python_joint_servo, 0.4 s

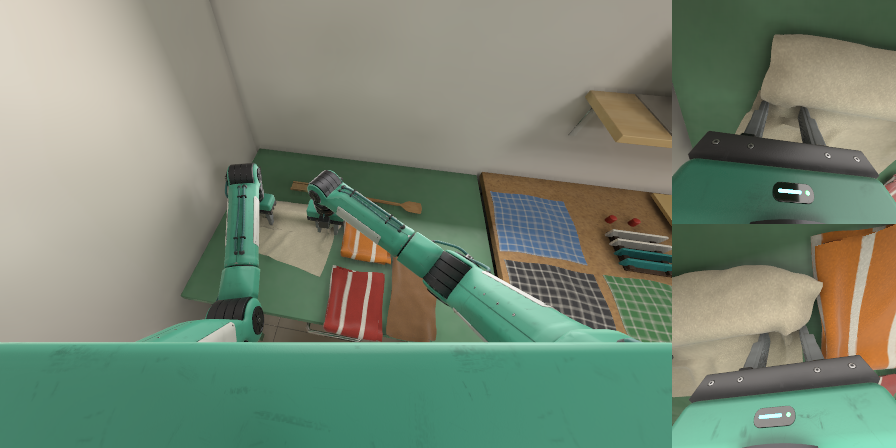R joints 41 2 -55 72 32 -94 61, 596 27 797, 3 -1 -100, -19 -98 0, 43. L joints 26 -6 7 79 -8 -102 -16, 635 246 796, 3 -1 -100, -18 -98 1, 44. Torso joints 725. Base. Head 0 55. Camera 128 0 1504, 57 0 -82, 0 -100 0
right.servo_j([0.713, 0.038, -0.962, 1.249, 0.558, -1.647, 1.066])
right.gripper.move(0.043)
left.servo_j([0.457, -0.098, 0.123, 1.372, -0.132, -1.786, -0.284])
left.gripper.move(0.044)
torso.move(0.725)
base.move(0.000, 0.000, 0.000)
head.move(0.000, 0.961)

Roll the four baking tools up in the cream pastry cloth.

right.servo_j([0.708, 0.050, -0.960, 1.261, 0.559, -1.649, 1.064])
left.servo_j([0.460, -0.092, 0.127, 1.368, -0.127, -1.784, -0.289])
